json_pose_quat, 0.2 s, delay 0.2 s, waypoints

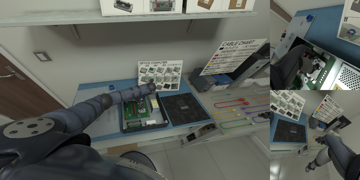R 410 -410 374, 0 0 -100, 100 0 0, 96, tips 15 -12 123, 21 106 124, 4 106 125, -13 107 122, -28 104 102. L 551 143 66, 0 -19 -98, 2 -98 19, 14, tips 15 -32 124, 24 -61 124, 6 -61 124, -10 -40 66, -21 -39 59. Base. Camera 122 28 727, 60 24 -76, 37 -93 0
{"right": {"position": [0.410, -0.410, 0.374], "rotation": [0.000, -0.707, -0.707, 0.000], "gripper": 0.096, "thumb": [0.015, -0.012, 0.123], "index": [0.021, 0.106, 0.124], "middle": [0.004, 0.106, 0.125], "ring": [-0.013, 0.107, 0.122], "little": [-0.028, 0.104, 0.102]}, "left": {"position": [0.551, 0.143, 0.066], "rotation": [0.098, 0.995, 0.011, 0.000], "gripper": 0.014, "thumb": [0.015, -0.032, 0.124], "index": [0.024, -0.061, 0.124], "middle": [0.006, -0.061, 0.124], "ring": [-0.010, -0.040, 0.066], "little": [-0.021, -0.039, 0.059]}, "base": [0.000, 0.000, 0.000]}

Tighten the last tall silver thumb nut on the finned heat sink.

{"left": {"position": [0.552, 0.144, 0.065], "rotation": [0.054, 0.908, -0.416, -0.022], "gripper": 0.000, "thumb": [0.020, -0.069, 0.105], "index": [0.021, -0.044, 0.118], "middle": [0.005, -0.045, 0.116], "ring": [-0.010, -0.040, 0.060], "little": [-0.020, -0.039, 0.055]}}
